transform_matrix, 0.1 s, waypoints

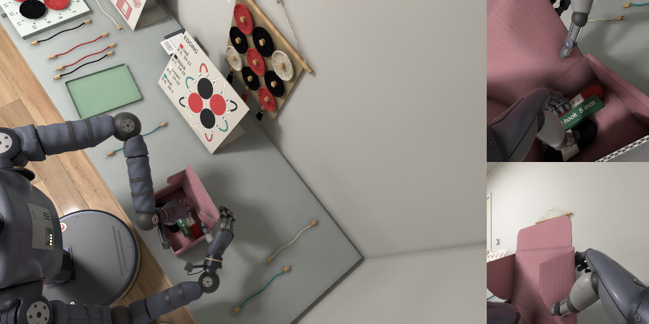R 611 -68 958, 5 90 -43, 72 27 64, 84, tips 17 -5 124, 21 94 125, 4 95 126, -13 95 122, -27 92 108. L 495 -18 832, 1 -1 -100, -97 -25 -1, 46, tips 15 -15 124, 21 -77 126, 4 -76 125, -12 -76 122, -28 -78 109. Camera 451 -253 2169, 25 28 -93, 94 -29 17
right matrix: -0.693 0.719 0.046 0.611 0.337 0.267 0.903 -0.068 0.637 0.642 -0.427 0.958; gripper: 0.084; thumb: 0.017 -0.005 0.124; index: 0.021 0.094 0.125; middle: 0.004 0.095 0.126; ring: -0.013 0.095 0.122; little: -0.027 0.092 0.108
left matrix: 0.250 -0.968 0.015 0.495 -0.968 -0.250 -0.006 -0.018 0.010 -0.013 -1.000 0.832; gripper: 0.046; thumb: 0.015 -0.015 0.124; index: 0.021 -0.077 0.126; middle: 0.004 -0.076 0.125; ring: -0.012 -0.076 0.122; little: -0.028 -0.078 0.109

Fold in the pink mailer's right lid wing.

right matrix: -0.835 0.548 0.045 0.608 0.265 0.331 0.906 -0.057 0.481 0.769 -0.421 1.003; gripper: 0.068; thumb: 0.020 -0.001 0.125; middle: 0.004 0.094 0.126; little: -0.028 0.096 0.106
left matrix: 0.256 -0.967 0.002 0.492 -0.967 -0.256 -0.003 -0.017 0.003 -0.001 -1.000 0.819; gripper: 0.048; thumb: 0.016 -0.014 0.125; index: 0.021 -0.076 0.126; middle: 0.004 -0.078 0.127
